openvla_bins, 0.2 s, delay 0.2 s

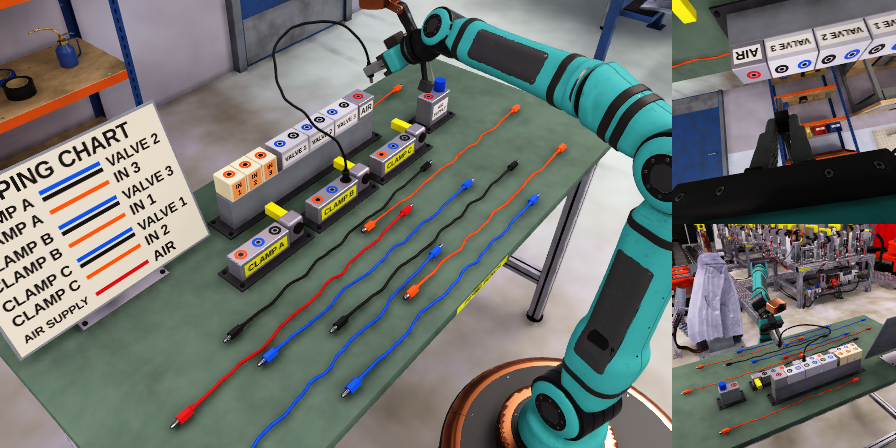R 84 -359 1362, -63 12 77, -62 53 -58, 14. Base. Camera 908, 0 -74 -67

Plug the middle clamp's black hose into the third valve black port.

113 134 152 133 124 132 0 128 128 128
